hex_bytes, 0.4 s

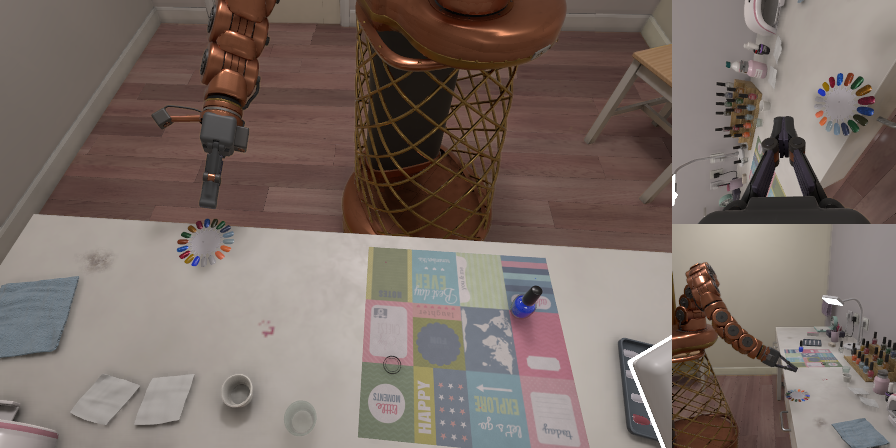R -223 506 410, -14 47 -87, -26 83 48, 0. Camera 614, -3 82 58, 100 3 0

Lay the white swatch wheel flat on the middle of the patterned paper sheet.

8629169255CD8DCADFFEE
